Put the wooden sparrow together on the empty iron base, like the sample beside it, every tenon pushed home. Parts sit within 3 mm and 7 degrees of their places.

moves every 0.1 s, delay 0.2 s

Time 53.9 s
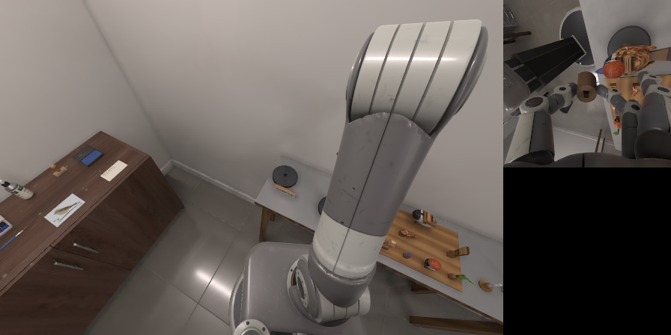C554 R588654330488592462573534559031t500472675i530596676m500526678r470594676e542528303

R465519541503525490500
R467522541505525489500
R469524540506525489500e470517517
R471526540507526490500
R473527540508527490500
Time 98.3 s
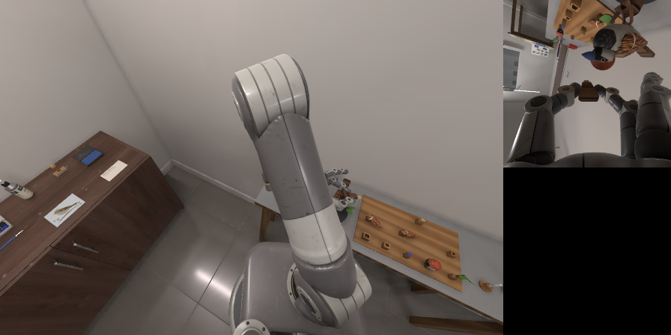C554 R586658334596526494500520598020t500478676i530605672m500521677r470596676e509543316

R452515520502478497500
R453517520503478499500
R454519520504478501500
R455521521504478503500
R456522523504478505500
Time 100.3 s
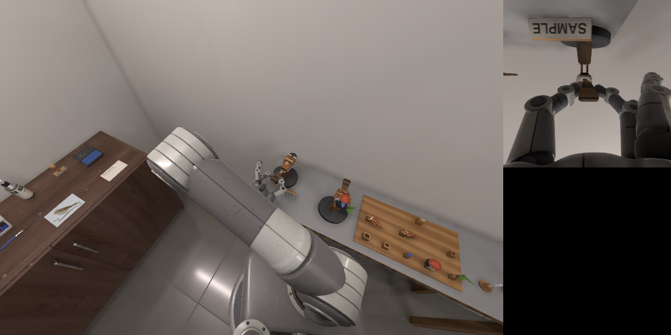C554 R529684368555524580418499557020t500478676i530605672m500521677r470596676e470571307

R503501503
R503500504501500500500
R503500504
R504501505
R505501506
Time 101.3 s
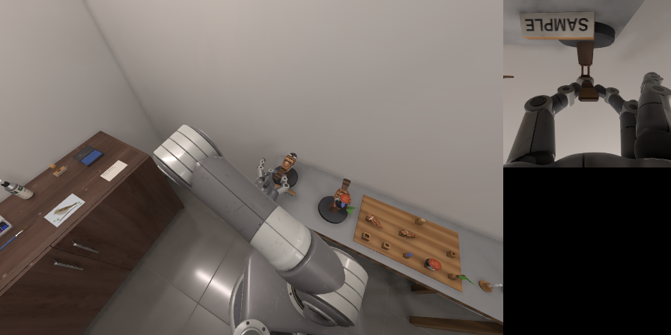C554 R533685373555525579418498558020t500478676i530605672m500521677r470596676e471573311

R500500500
Rt500507497m500490497r500499501
Rt500503499i500501499m500496499r500499500
Rt500499500i500501500m500501500r500500499
Rt500498500i500501500m500502500r500501500
Rt500497500m500502500r500501500
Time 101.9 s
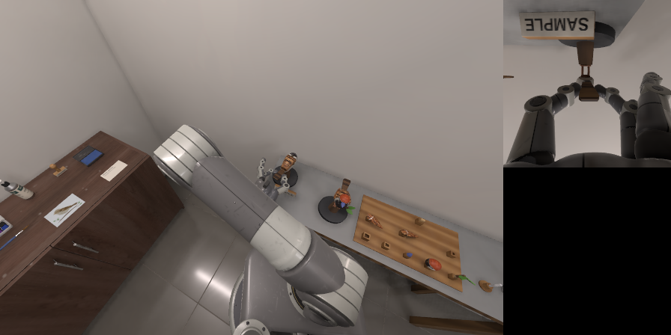C554 R533685373556524580418498558021t500478676i530604673m500522678r470594676e471573311

Rt500496500m500503500
Rt500492500i500508495m500506500r500512494
Ri500508495m500505500r500517491
Ri500513490r500519488
Ri500507494r500514490
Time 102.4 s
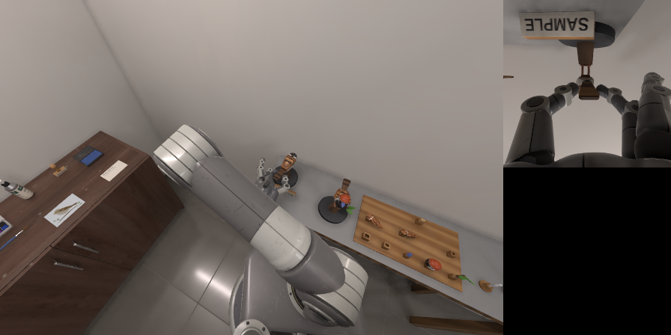C554 R533685373556524580418498558030t500473676i530606672m500527678r470598675e471573311

Ri500509493r500512491
R498495496i500509493r500508493
R495488492t500502500i500507494m500498500r500505495
R493482490499501500500t500505500m500496500
R494480489498502500500m500496500
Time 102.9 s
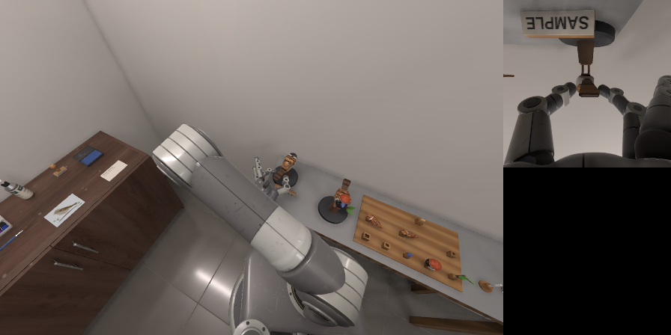C554 R533684371555524580418498558038t500468676i530623659m500530678r470622659e471572310

R500482495492503500500t500505500m500496500
R507483501486505500500t500502499i500502498m500496499r500499501
R515484506481506501500t500501500i500503497m500499500r500500501e544452493
R520485509478505504500t500502500i500503497m500498500e553451491
R522486510477502507500t500500501m500500501
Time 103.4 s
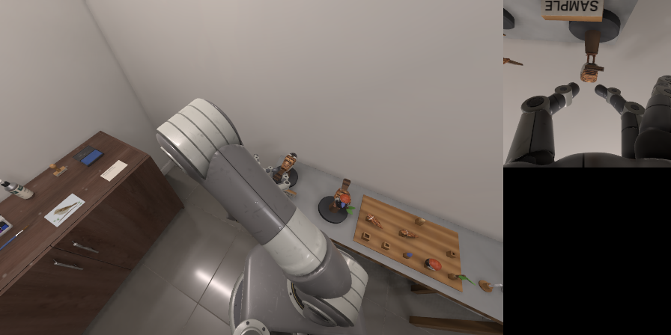C554 R533674369560536571422508562027t500474675i530621660m500524677r470624657e481554305

R525487511477498509500t500502500m500497500r500499501
R528489511479494510500t500500501i500505496m500500501r500500499
R529490509482491511500t500499500r500500499
R532491507484487512500t500499500m500501500r500501499
R534492506487484512500i500501499
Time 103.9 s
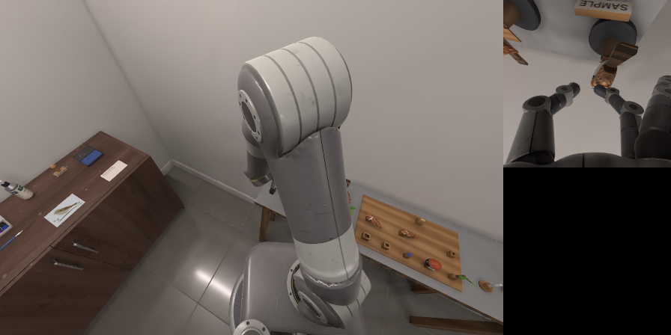C554 R546668374550570551417521552025t500475676i530623659m500523678r470624658e512531299

R536493502490482511500
R536494498492482511500
R530495494495485509500
R524496493497489507500
R520497492498492505500e518498496
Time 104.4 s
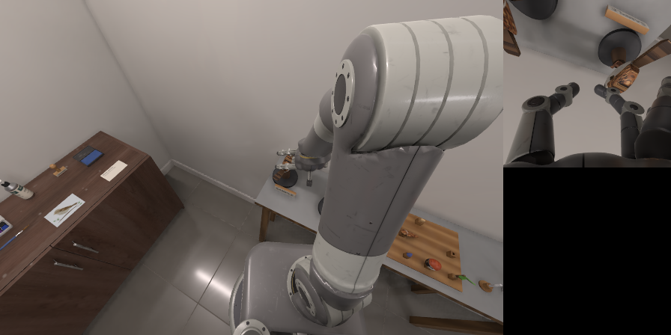C554 R564665375519587546403511520026t500474676i530625657m500523678r470625657e535523290

R519498492499492505500e516499498
R525497488499490506500e515500499
R534496482498487508500
R541496475498486509500
R544497470498487508500
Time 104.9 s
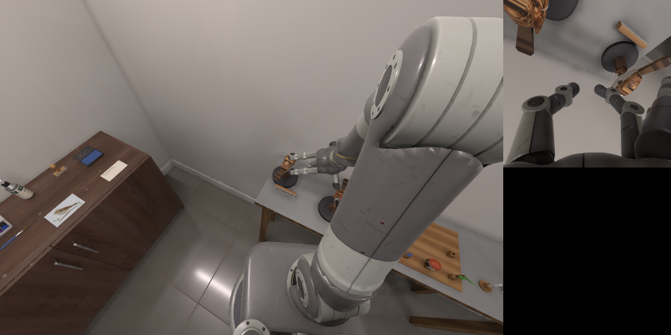C554 R576663369500589545400500500026t500474676i530625657m500523678r470625657e544522288

R544498468498488508500
R543500466498488507500
R543502464499488506500
R543504463499488505500
R544507463500488504500
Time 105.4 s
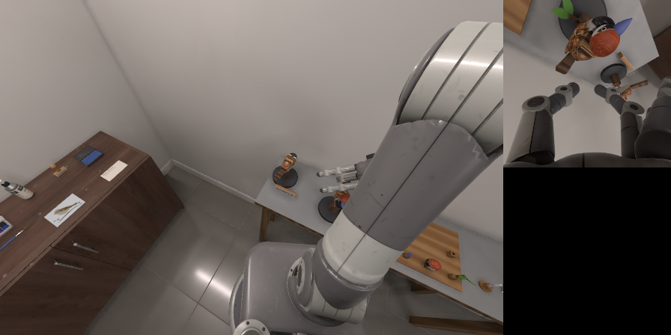C554 R597661354478589540403487478026t500474676i530625657m500523678r470625657e556525294

R543511463500487503500
R542514463500487502500
R542516463501487501500
R541518462502487500500
R541519462503487500500
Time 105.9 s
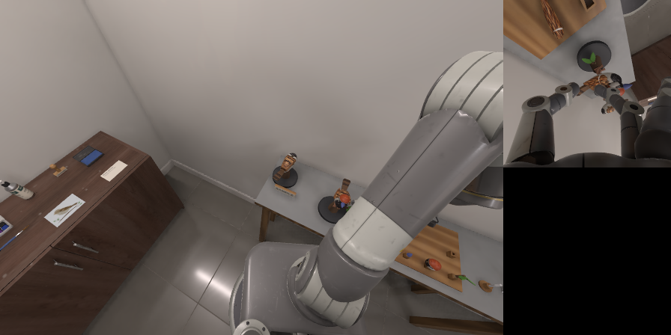C554 R623667330462587532414480453026t500474676i530625657m500523678r470625657e576536304

R541521463504486499500
R540523463504486498500
R538524463504486498500
R538525463505485498500
R537525464505485497500
